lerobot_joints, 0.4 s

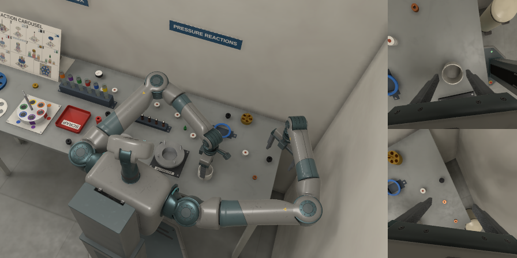R joints 122 67 -107 101 -76 100 -122, 536 -470 201, 0 0 -100, -42 -91 0, 128. L joints 104 -9 -97 104 101 -78 24, 392 -183 70, 0 0 -100, -100 -6 0, 86. Torso joints 585. Base. Camera -421 -423 1623, 52 21 -83, 46 -89 6
{"right_j1.pos": 122.0, "right_j2.pos": 67.5, "right_j3.pos": -106.7, "right_j4.pos": 101.4, "right_j5.pos": -75.8, "right_j6.pos": 100.1, "right_j7.pos": -121.5, "right_grip.pos": 100, "left_j1.pos": 103.7, "left_j2.pos": -9.1, "left_j3.pos": -97.2, "left_j4.pos": 104.0, "left_j5.pos": 100.9, "left_j6.pos": -77.8, "left_j7.pos": 24.3, "left_grip.pos": 67, "t1.pos": 585.0, "forward.pos": 0.0, "left.pos": 0.0, "turn_left.pos": 0.0}

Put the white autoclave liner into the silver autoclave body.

{"right_j1.pos": 121.9, "right_j2.pos": 67.5, "right_j3.pos": -106.8, "right_j4.pos": 101.5, "right_j5.pos": -75.9, "right_j6.pos": 100.0, "right_j7.pos": -121.5, "right_grip.pos": 100, "left_j1.pos": 102.8, "left_j2.pos": -9.3, "left_j3.pos": -98.7, "left_j4.pos": 104.3, "left_j5.pos": 99.7, "left_j6.pos": -76.7, "left_j7.pos": 24.7, "left_grip.pos": 51, "t1.pos": 585.6, "forward.pos": 0.0, "left.pos": 0.1, "turn_left.pos": 0.0}
